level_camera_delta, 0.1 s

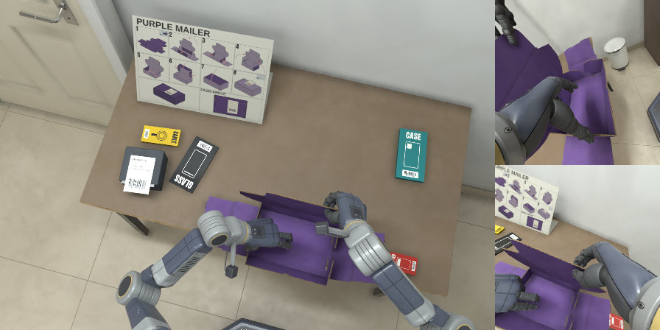R 191 1220 283, -33 94 10, 26 -1 96, 0, tips 16 49 121, 22 61 124, 7 62 124, -10 43 56, -22 42 51. L 44 1376 224, 9 99 -3, -99 9 -11, 96, tips 15 12 123, 24 -106 124, 6 -106 126, -10 -40 66, -21 -39 60. Base. Camera 2279, -1 95 32, 100 1 0

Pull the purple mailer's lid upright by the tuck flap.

R500505500499500500500t502517491i499492498m499489495r500500500l500500500 L463499500496517497500t500500500i500500500m499500500r500500500l500500500 B500500500
